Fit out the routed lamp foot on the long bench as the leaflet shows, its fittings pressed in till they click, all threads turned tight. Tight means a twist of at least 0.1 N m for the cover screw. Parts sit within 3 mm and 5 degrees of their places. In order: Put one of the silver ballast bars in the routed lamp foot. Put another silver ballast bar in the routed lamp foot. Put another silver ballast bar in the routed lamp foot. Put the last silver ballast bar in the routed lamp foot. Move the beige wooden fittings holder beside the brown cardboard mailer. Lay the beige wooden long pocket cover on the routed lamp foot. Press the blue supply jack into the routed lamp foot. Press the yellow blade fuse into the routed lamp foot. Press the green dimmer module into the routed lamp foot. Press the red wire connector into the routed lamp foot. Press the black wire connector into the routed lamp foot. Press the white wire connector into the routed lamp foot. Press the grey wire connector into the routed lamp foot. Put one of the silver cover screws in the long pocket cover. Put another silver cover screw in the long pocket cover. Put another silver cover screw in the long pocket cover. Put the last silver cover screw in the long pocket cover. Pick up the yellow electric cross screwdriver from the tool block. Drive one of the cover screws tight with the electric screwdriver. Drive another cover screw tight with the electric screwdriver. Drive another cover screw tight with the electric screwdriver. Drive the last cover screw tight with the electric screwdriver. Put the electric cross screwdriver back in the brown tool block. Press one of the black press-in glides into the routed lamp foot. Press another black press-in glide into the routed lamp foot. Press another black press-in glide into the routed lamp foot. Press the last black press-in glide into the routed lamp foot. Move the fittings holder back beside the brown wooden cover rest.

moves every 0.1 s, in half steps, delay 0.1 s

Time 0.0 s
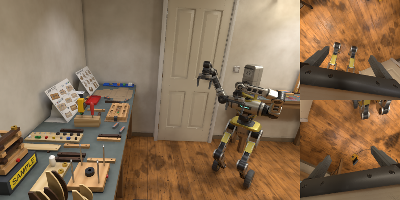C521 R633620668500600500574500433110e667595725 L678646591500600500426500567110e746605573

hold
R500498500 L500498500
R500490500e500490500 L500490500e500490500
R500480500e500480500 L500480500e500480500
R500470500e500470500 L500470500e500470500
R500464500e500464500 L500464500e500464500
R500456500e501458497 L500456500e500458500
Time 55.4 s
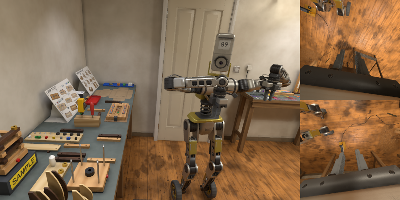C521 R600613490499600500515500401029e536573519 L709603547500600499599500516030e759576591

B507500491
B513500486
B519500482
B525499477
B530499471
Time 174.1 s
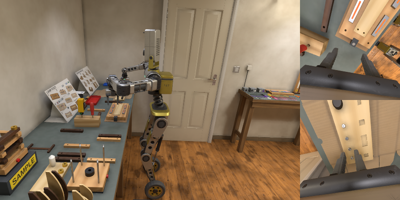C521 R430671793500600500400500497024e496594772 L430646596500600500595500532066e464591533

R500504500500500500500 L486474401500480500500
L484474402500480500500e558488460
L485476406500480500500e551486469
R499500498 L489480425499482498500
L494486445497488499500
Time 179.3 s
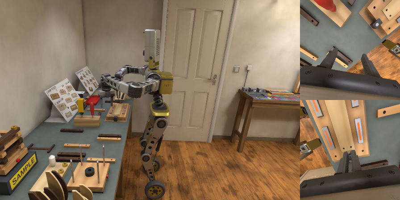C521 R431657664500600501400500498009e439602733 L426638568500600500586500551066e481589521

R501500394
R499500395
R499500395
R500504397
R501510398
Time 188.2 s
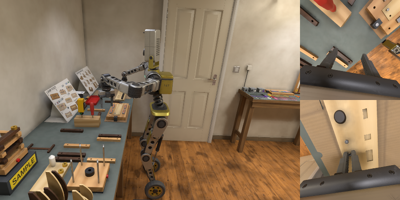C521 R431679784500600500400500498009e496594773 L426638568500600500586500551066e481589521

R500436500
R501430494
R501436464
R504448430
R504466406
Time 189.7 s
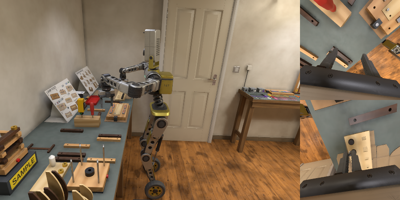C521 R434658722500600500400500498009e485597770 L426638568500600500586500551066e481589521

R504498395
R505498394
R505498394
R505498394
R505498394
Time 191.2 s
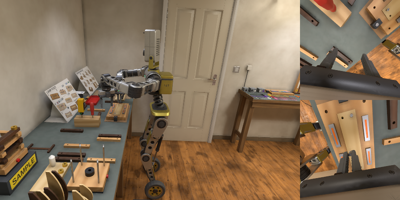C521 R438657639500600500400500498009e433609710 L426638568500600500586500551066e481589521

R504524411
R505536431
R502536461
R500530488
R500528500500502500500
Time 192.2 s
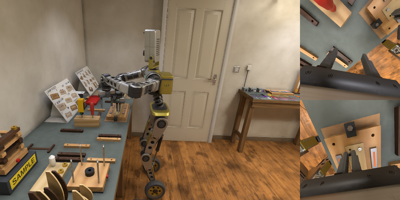C521 R439669618500600500400500499009e433614690 L426638568500600500586500551066e481589521

R500518500
R500520500
R500518500
R500518500
R500516500
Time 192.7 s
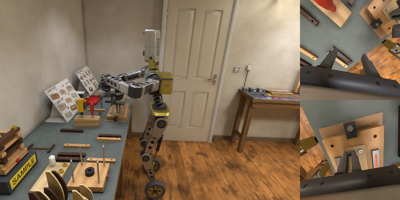C521 R439673618500600500400500499009e434616690 L426638568500600500586500551066e481589521

R500510500
hold
hold
R500500500
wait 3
R500500500500500500510
R500500500500500500507
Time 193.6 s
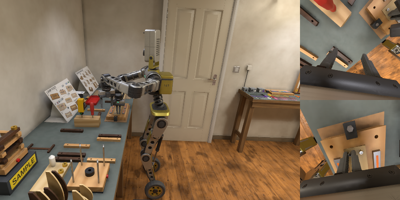C521 R439675618500600500400500499009e434617690 L426638568500600500586500551066e481589521

R500502500
hold
R500492500
R500470500
R500454500
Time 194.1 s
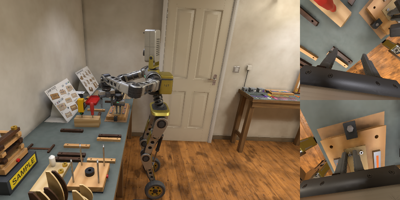C521 R439674618500600500400500499016e434617690 L426638568500600500586500551066e481589521

R500454500
R499458514500500500503
R497456549
R495460580
R495476599
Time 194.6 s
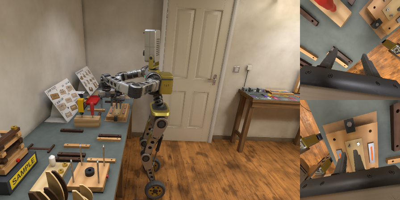C521 R439662622500600500400500499019e432611694 L426638568500600500586500551066e481589521

R495492606500500500504
R494500609
R494502609
R494504609
R496504608
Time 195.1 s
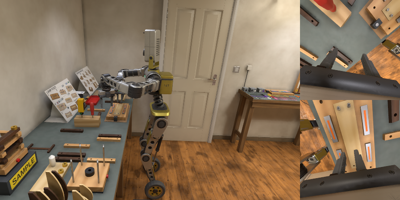C521 R437659653499600499400499499023e438609729 L426638568500600500586500551066e481589521

R496504608
R496504608
R493504607
R493504607
R494502609
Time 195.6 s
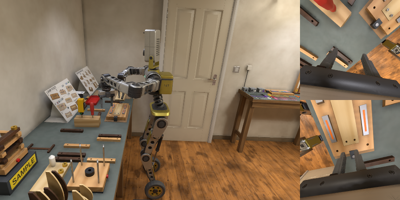C521 R436660683499600499400499499023e457605755 L426638568500600500586500551066e481589521

R496502608
R496504608
R494504609502500499500
R494502609
R493502607
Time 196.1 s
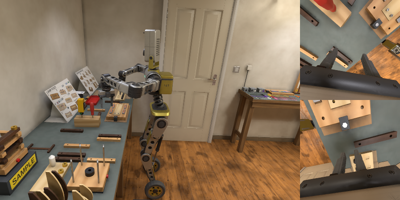C521 R434661712500600500400500499023e481598769 L426638568500600500586500551066e481589521

R493504607
R496504608500498500500
R496504608
R494502609
R493502607
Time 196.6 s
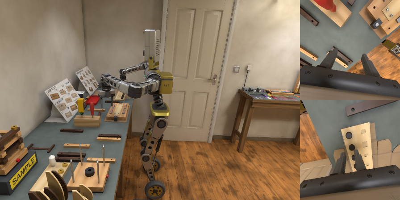C521 R433662741500600499400500498023e497593773 L426638568500600500586500551066e481589521

R495506606
R495510606
R496518601
R497532586
R497540560
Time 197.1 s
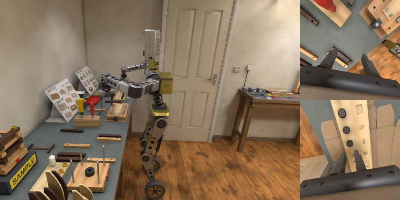C521 R431665770500600499400500498023e500592773 L426638568500600500586500551066e481589521

R497538530
R500526507
R499512498
hold
R500500500
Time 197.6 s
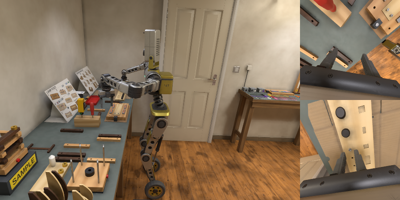C521 R431672775500600500400500498023e498593773 L426638568500600500586500551066e481589521

hold
R500504500
R499518498
R499530498
R500530500
R500524500
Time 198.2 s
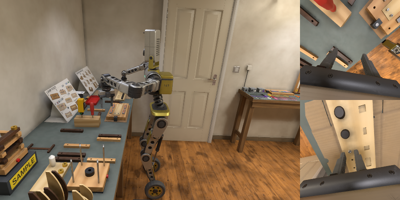C521 R431677775500600500400500498023e497594773 L426638568500600500586500551066e481589521

R500516500
R500508500
hold
hold
R500500500500500500476
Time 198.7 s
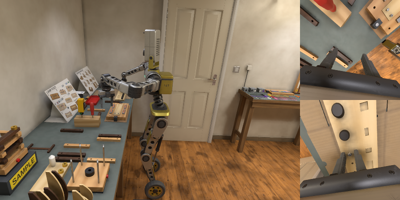C521 R431679775500600500400500498023e496594773 L426638568500600500586500551066e481589521

hold
hold
hold
R500492500
R500470500
R500448500
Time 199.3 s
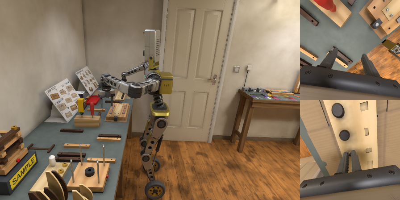C521 R431679775500600500400500498009e496594773 L426638568500600500586500551066e481589521

R500432500
R501430486
R499438456e515498502
R500454427e506502501
R500472408e496504500
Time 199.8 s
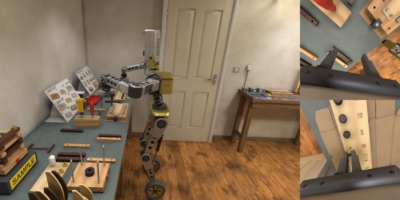C521 R431661769500600500400500498009e501592773 L426638568500600500586500551066e481589521

R500486401
R499494400
R499496400
R498498398
R498498398
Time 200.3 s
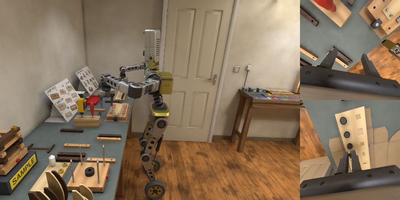C521 R431658742500600500400500498009e494594772 L426638568500600500586500551066e481589521

R499498400
R501498398e439514488
R501498398e432512481
R499498400500502500500
R499500400
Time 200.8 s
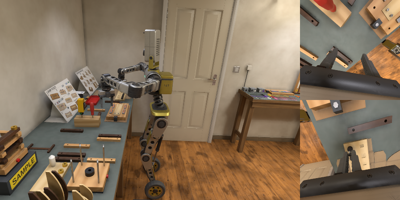C521 R431657715500600500400500498009e477598767 L426638568500600500586500551066e481589521

R498498398
R501498398
R499500400
R499504400
R499514407e429516431
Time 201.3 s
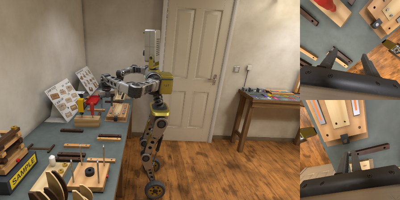C521 R431657688500600500400500499009e455605753 L426638568500600500586500551066e481589521

R500528420
R499536442
R501534471
R500528493
R501530502
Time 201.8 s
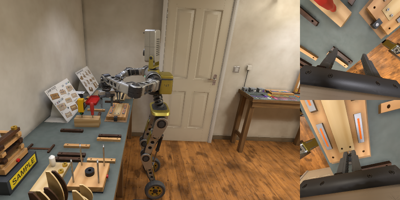C521 R431665672500600500400500499009e446610742 L426638568500600500586500551066e481589521

R499526503
R498514501
R500504500
hold
hold
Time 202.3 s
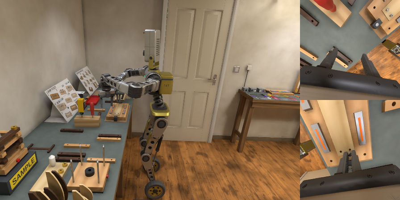C521 R431669672500600500400500499009e447611742 L426638568500600500586500551066e481589521

R500508500
R500516500
R500520500
R500518500
R500518500
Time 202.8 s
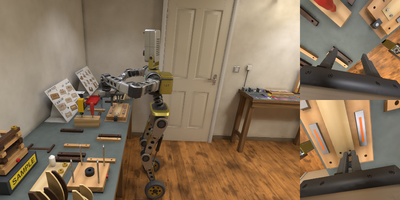C521 R431672672500600500400500499009e447613742 L426638568500600500586500551066e481589521

R500516500
R500510500
hold
hold
R500500500
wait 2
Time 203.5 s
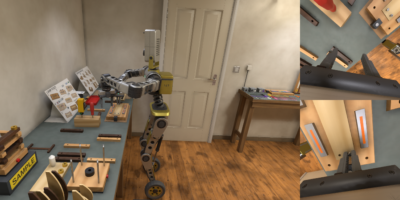C521 R431675672500600500400500499009e448614742 L426638568500600500586500551066e481589521

hold
R500500500500500500510
R500502500500500500507
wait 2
R500490500
R500464500
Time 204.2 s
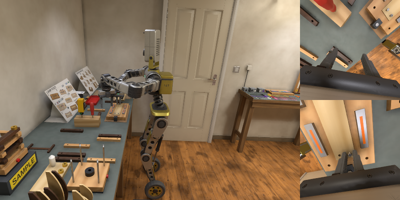C521 R431675672500600500400500499016e448613742 L426638568500600500586500551066e481589521

R501446513500500500503
R500446547
R500456577
R500474596
R500488603500500500504
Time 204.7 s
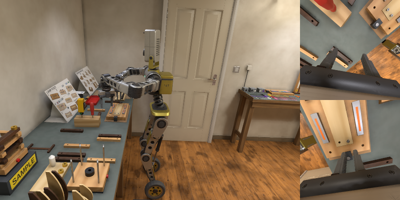C521 R431663681500600500400500499019e453607750 L426638568500600500586500551066e481589521

R499498606
R501500605
R501502605
R499502606
R498500604
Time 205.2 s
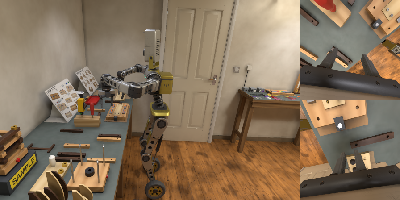C521 R431662712500600500400500499023e479599768 L426638568500600500586500551066e481589521

R498500604
R499502606
R501502605
R501500605
R501500605
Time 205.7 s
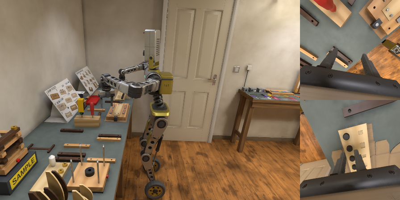C521 R431662741500600500400500499023e495594772 L426638568500600500586500551066e481589521

R499502606
R498502604500498500500
R500500603
R501500605
R499502606
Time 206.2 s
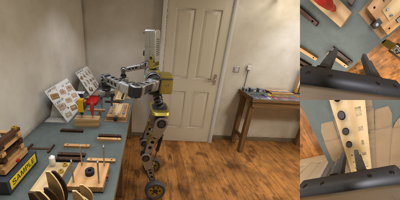C521 R430663769500600499400500498023e501591773 L426638568500600500586500551066e481589521

R498504604
R500508603
R500516596
R499530583
R500540561
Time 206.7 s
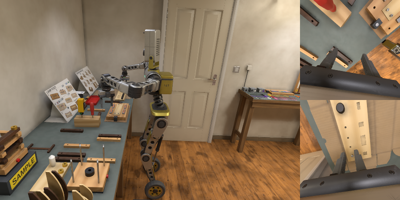C521 R430664794500600499400500498023e497593773 L426638568500600500586500551066e481589521

R500536531
R500526507
hold
hold
R500500500
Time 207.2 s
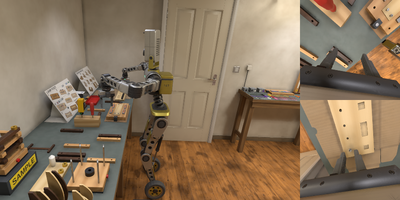C521 R430672802500600499400500498023e492596772 L426638568500600500586500551066e481589521

hold
hold
R500514500
R502528499
R502532499
R500528500
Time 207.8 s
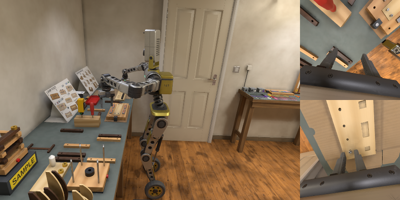C521 R430676802500600500400500498023e491597772 L426638568500600500586500551066e481589521

R500520500
R500510500
R500504500
hold
hold
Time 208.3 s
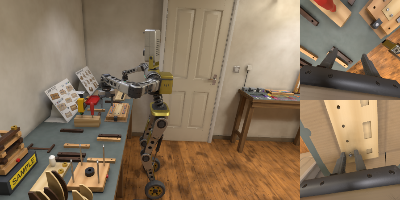C521 R430680802500600500400500498023e490598771 L426638568500600500586500551066e481589521

R500498500500500500476
hold
hold
hold
R500496500
R500478500
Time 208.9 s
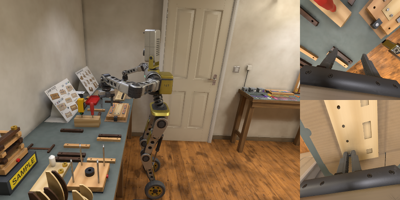C521 R431679802500600500400500498009e490598771 L426638568500600500586500551066e481589521

R500454500
R500436500
R499430494
R501436464
R505448431
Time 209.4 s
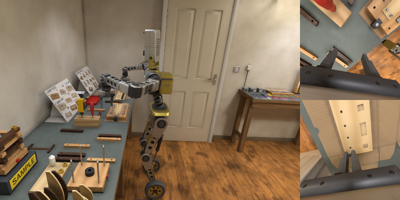C521 R430667802500600500400500498009e494594772 L426638568500600500586500551066e481589521

R507466409
R506482398500500500500
R506494395
R505498394
R505498394
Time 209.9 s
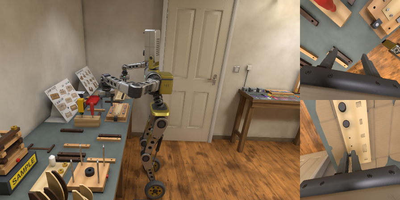C521 R432659778500600501400500498009e503589773 L426638568500600500586500551066e481589521

R505500394
R506500395
R506498395
R506498395
R506498395
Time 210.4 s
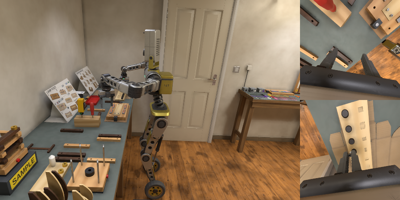C521 R434658747500600501400500498009e499591773 L426638568500600500586500551066e481589521

R506498395
R506500395
R505500394
R505498394e425532480
R505498396e421530474
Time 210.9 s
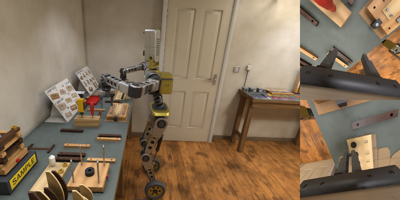C521 R436658718500600500400500498009e483599770 L426638568500600500586500551066e481589521

R505498396e415532465
R506500395e411534454
R506498395e409532443
R506502395
R506510398
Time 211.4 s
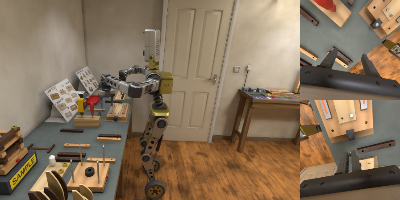C521 R437657690500600500400500498009e459608756 L426638568500600500586500551066e481589521

R505526412
R505536431
R502534461
R502530487
R500530500
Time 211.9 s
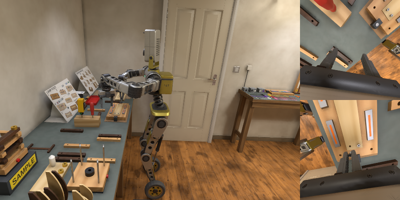C521 R438664672500600500400500498009e449616743 L426638568500600500586500551066e481589521

R498528501
R500518500500502500500
hold
hold
hold
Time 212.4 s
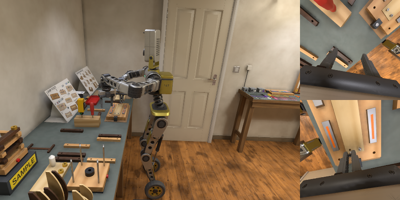C521 R438669672500600500400500499009e450617743 L426638568500600500586500551066e481589521

R500508500
R500516500
R500520500
R498518501
R500518500
R500520500
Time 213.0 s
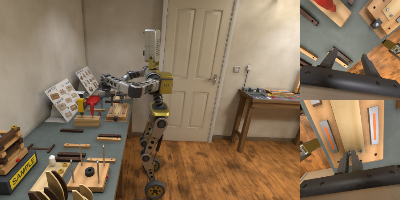C521 R438672672500600500400500499009e451619743 L426638568500600500586500551066e481589521

R500522500
hold
hold
hold
R501512502
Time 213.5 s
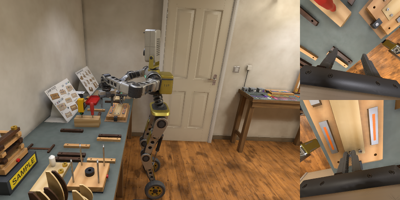C521 R438672672499600500400499499009e451619743 L426638568500600500586500551066e481589521

R501498502
R501478502
R501454502
R500440500
R500442500
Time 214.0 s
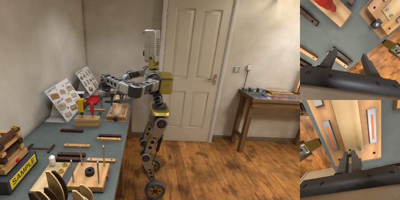C521 R439666672500600500400500499009e449616743 L426638568500600500586500551066e481589521

R500456500
R500478500
R500518500
R500552500
R500556500
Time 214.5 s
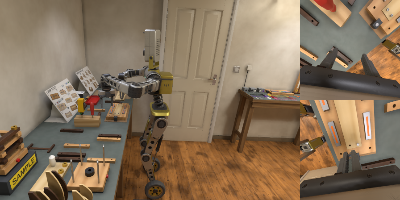C521 R438662672500600500400500499009e449615743 L426638568500600500586500551066e481589521

R500540500
R500520500
hold
hold
hold
R500508500
